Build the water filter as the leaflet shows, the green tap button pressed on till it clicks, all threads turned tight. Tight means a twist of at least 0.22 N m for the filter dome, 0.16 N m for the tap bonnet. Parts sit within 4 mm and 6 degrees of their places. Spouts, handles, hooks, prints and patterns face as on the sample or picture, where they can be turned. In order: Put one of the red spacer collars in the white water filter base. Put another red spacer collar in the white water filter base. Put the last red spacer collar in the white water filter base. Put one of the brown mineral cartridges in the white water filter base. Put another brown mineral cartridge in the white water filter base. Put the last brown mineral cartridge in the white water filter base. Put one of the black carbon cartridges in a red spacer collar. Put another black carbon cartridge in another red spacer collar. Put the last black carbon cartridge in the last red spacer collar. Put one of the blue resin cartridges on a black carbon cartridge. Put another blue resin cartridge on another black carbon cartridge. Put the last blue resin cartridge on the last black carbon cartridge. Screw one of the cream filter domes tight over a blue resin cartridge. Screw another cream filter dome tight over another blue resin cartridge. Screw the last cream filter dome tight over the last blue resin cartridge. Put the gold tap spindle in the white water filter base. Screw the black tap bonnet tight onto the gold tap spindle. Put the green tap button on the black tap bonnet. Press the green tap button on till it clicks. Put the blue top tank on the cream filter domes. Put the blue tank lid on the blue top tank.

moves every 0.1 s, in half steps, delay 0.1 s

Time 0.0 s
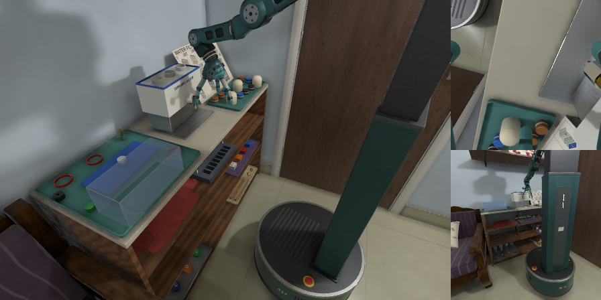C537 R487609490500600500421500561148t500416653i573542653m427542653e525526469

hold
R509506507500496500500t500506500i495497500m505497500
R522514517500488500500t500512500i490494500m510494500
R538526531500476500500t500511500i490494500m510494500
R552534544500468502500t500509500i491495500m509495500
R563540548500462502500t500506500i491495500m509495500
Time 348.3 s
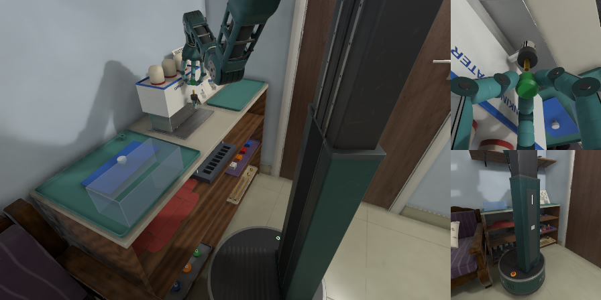C537 R463591493487599496508497400019t500483651i517510652m485509651e500555421

Rt500512494i485489491m513490492
Ri484489491m513490492
Ri484489491m513490492
R498508500503500494500i484489491m513490492
R496526501508500485500i484489491m513490492
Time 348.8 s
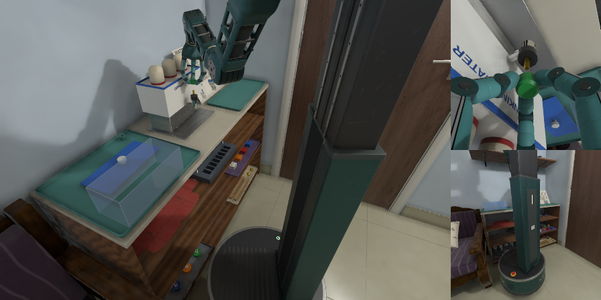C537 R463591493487599496508497400019t500483651i517510652m485509651e499554421

R494534499508500483500i484489491m513490492
R496526499505500489500i484489491m513490492
R498514500i484489491m513490492
R500510500i484489491m513490492
R502508500i484489491m513490492
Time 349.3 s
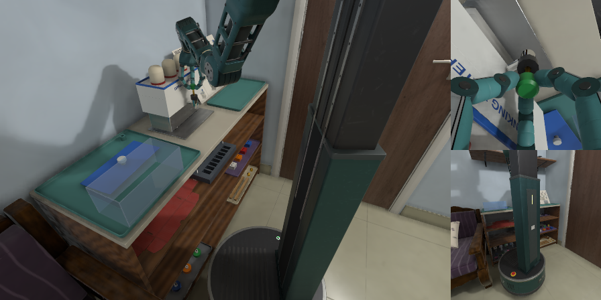C537 R463597493497600500508501400019t500483651i517510652m485509651e497555419

R502508500i484489491m513490492
R500506500i484489491m513490492
R500506500i484489491m513489492
R500506500i484489491m513489492
R500508500i484489491m513489492
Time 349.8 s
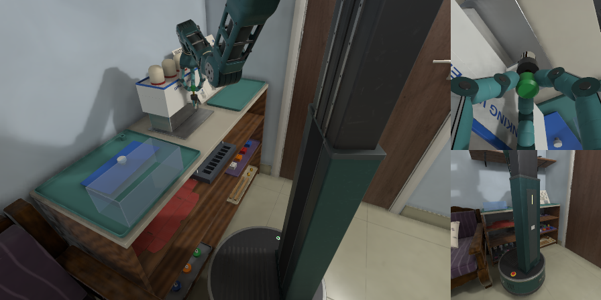C537 R463599493497600500508501400019t500483651i517510652m485509651e498555419

Ri484489491m513489492
Ri484489491m513489492
Ri484489491m513489492
Ri484489491m513489492
Ri484488491m513489492
Rt500506497i492494496m507494496
Rt500501500i499500500m501500500
Rt500499500i501500500m499500500
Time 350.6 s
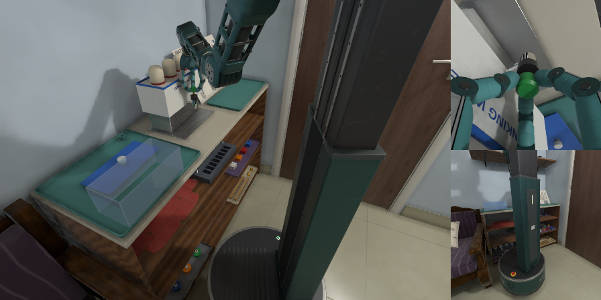C537 R463600493497600501508501400019t500483651i517510652m485509651e498555419

Rt500498500i501501500m499501500
Rt500498499i501501499m498501499
Rt500498500i502501500m498501500
Rt500497500i503502500m497502500
hold
